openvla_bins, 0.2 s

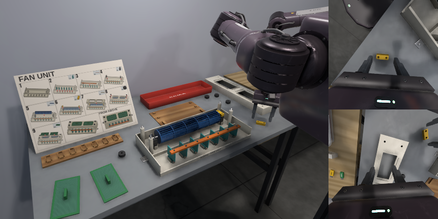R 504 -151 1128, -1 86 51, -64 38 -66, 49. L 445 36 1006, -1 86 50, -92 -20 33, 62. Base. Camera 569, 1 -86 -51

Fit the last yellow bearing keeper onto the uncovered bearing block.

128 128 128 128 128 128 113 129 133 131 128 128 128 143 128 128 128
